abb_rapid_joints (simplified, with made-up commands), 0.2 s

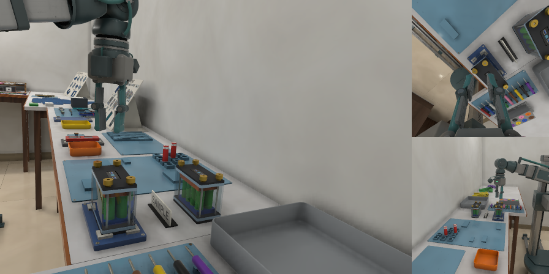R joints 66 104 50 50 0 -104 152, 268 -498 987, 0 0 -100, -62 -79 1, 26. Torso joints 586. Base. Camera -307 -379 1086, 84 -50 -19, -50 -86 9
MoveAbsJ [66.3,104.3,50.4,50.4,-0.3,-104.2,151.9], v10, fine, tool0;
g_MoveTo 26.2;
Set_torso [585.8];
Set_base [0.0,0.0,0.0];

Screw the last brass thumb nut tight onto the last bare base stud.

MoveAbsJ [65.4,108.0,46.3,46.3,-0.3,-108.0,152.7], v200, fine, tool0;
Set_base [0.1,0.0,0.0];
